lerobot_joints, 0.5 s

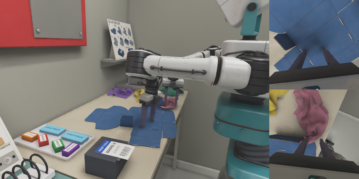R joints 95 55 -107 111 -95 80 -55, 430 -270 41, 3 -7 -100, -93 -37 0, 52. L joints 92 13 -107 92 -93 72 -107, 452 13 16, 7 -1 -100, -12 -99 0, 70. Torso joints 379. Base. Camera 74 784 429, 50 -83 -27, -85 -52 3
{"right_j1.pos": 95.0, "right_j2.pos": 54.9, "right_j3.pos": -106.6, "right_j4.pos": 111.2, "right_j5.pos": -95.4, "right_j6.pos": 79.6, "right_j7.pos": -54.8, "right_grip.pos": 41, "left_j1.pos": 91.6, "left_j2.pos": 13.3, "left_j3.pos": -106.7, "left_j4.pos": 91.9, "left_j5.pos": -93.1, "left_j6.pos": 72.3, "left_j7.pos": -107.3, "left_grip.pos": 55, "t1.pos": 379.4, "forward.pos": 0.0, "left.pos": 0.0, "turn_left.pos": 0.0}

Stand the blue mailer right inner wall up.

{"right_j1.pos": 93.4, "right_j2.pos": 53.7, "right_j3.pos": -109.9, "right_j4.pos": 109.6, "right_j5.pos": -97.5, "right_j6.pos": 75.4, "right_j7.pos": -54.5, "right_grip.pos": 30, "left_j1.pos": 90.8, "left_j2.pos": 13.1, "left_j3.pos": -107.4, "left_j4.pos": 91.5, "left_j5.pos": -93.8, "left_j6.pos": 71.5, "left_j7.pos": -107.3, "left_grip.pos": 55, "t1.pos": 377.6, "forward.pos": 0.0, "left.pos": 0.0, "turn_left.pos": 0.0}
